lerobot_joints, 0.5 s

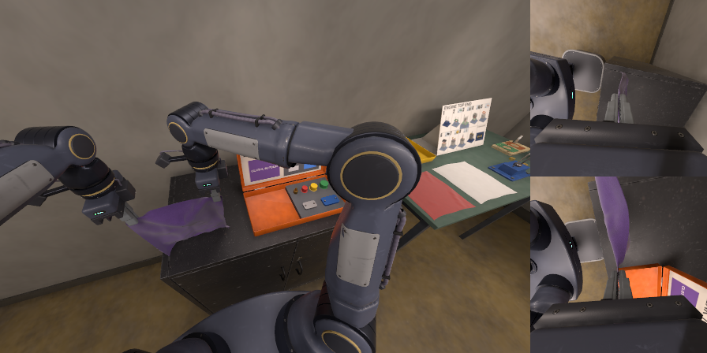R joints -41 28 3 80 -16 87 139, 395 21 258, -1 -1 -100, 100 -4 0, 3. L joints -24 3 -13 96 -19 85 -69, 382 236 255, 1 -1 -100, 99 13 0, 3. Torso joints 535. Base. Camera 50 -22 651, 68 -20 -70, -28 -96 0
{"right_j1.pos": -41.3, "right_j2.pos": 28.5, "right_j3.pos": 2.7, "right_j4.pos": 79.6, "right_j5.pos": -16.0, "right_j6.pos": 87.1, "right_j7.pos": 139.3, "right_grip.pos": 2, "left_j1.pos": -24.3, "left_j2.pos": 3.0, "left_j3.pos": -13.0, "left_j4.pos": 96.2, "left_j5.pos": -18.7, "left_j6.pos": 84.8, "left_j7.pos": -69.0, "left_grip.pos": 2, "t1.pos": 534.5, "forward.pos": 0.0, "left.pos": 0.0, "turn_left.pos": 0.0}

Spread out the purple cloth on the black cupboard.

{"right_j1.pos": -49.7, "right_j2.pos": 18.1, "right_j3.pos": 6.3, "right_j4.pos": 90.9, "right_j5.pos": -12.8, "right_j6.pos": 88.2, "right_j7.pos": 148.6, "right_grip.pos": 3, "left_j1.pos": -29.2, "left_j2.pos": -13.7, "left_j3.pos": -12.9, "left_j4.pos": 104.8, "left_j5.pos": -21.8, "left_j6.pos": 94.1, "left_j7.pos": -72.7, "left_grip.pos": 3, "t1.pos": 534.1, "forward.pos": 0.0, "left.pos": 0.2, "turn_left.pos": 0.0}
